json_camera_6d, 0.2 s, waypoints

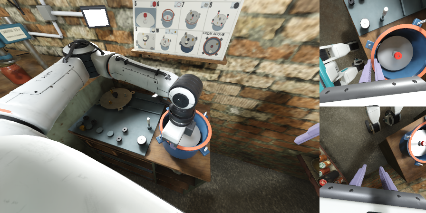R 412 110 280, 0 69 72, -57 -59 57, 50. L 59 147 420, 0 69 72, 51 -62 59, 11. Base. Head 25 46. Camera 565, 0 -69 -72
{"right": {"position": [0.412, 0.110, 0.280], "rotation": [-0.824, 0.410, -0.391, -0.566, -0.594, 0.572], "gripper": 0.050}, "left": {"position": [0.059, 0.147, 0.420], "rotation": [-0.858, -0.367, 0.359, 0.513, -0.619, 0.594], "gripper": 0.011}, "base": [0.000, 0.000, 0.000], "head": [0.436, 0.805]}

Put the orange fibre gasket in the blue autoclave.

{"right": {"position": [0.412, 0.110, 0.280], "rotation": [-0.824, 0.410, -0.391, -0.566, -0.593, 0.572], "gripper": 0.050}, "left": {"position": [0.058, 0.149, 0.423], "rotation": [-0.858, -0.364, 0.361, 0.513, -0.615, 0.599], "gripper": 0.000}, "base": [0.000, 0.000, 0.000], "head": [0.436, 0.804]}
